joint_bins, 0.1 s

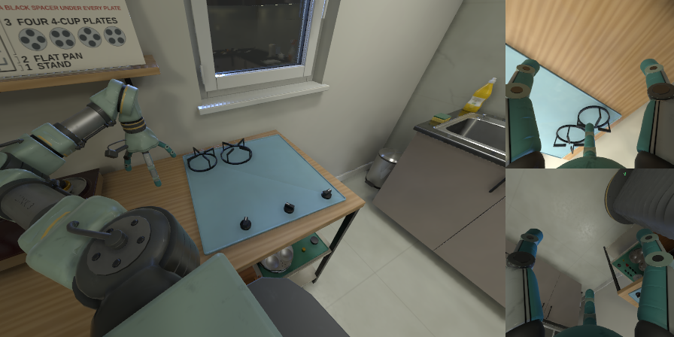R joints 122 65 -88 121 -115 140 97, 347 -319 303, 0 0 -100, 0 100 0, 142, tips 0 -82 147, 71 41 147, -71 41 147. L joints 98 122 -83 103 -139 131 75, 124 659 150, 0 0 -100, -78 63 0, 142, tips 0 86 145, 74 -43 145, -75 -43 144. Torso joints 374. Base. Head 50 40. Camera 79 66 558, 48 59 -65, 77 -64 0

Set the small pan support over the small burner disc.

128 128 128 128 128 128 128 255 128 128 128 128 128 128 128 128 128 128 128 128 128 128 128 128 255 128 128 128 128 128 128 128 128 128 128 142 125 125 128 128
